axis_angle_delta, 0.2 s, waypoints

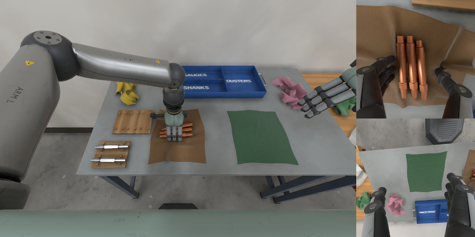R 405 -446 288, 0 0 -100, 0 100 0, 126, tips 0 -75 145, 23 74 147, 0 74 147, -23 74 147. L 497 14 18, -1 0 -100, 100 1 -1, 85, tips 0 52 145, 23 -51 147, 0 -51 147, -23 -55 147. Base. Head 0 54. Camera 127 -2 625, 58 0 -81, 0 -100 0

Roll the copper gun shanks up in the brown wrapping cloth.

right position: 0.0 0.0 0.0; rotation: -1.00 0.05 -0.02 0.1
left position: 0.2 0.0 -0.1; rotation: 0.06 -1.00 -0.02 0.2; gripper: 9.1; thumb: 0.0 0.2 0.0; index: 0.0 -0.4 0.0; middle: 0.0 -0.3 0.0; ring: 0.0 0.1 0.0
base: 0.0 0.0 0.0
head: -0.1 0.0
